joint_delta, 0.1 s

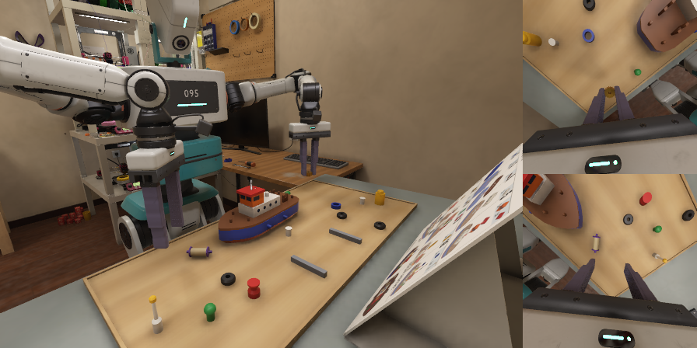R joints 117 54 -120 118 -79 77 19, 400 -244 919, 0 0 -100, 64 -77 0, 70. L joints 115 64 -117 122 -84 81 19, 378 285 910, 0 1 -100, -58 -81 0, 23. Torso joints 337. Base. Camera 837 -449 1161, -65 70 -29, 74 67 -3

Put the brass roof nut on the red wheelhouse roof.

R500501500500500500499500 L497412532492537490793478 B500500500
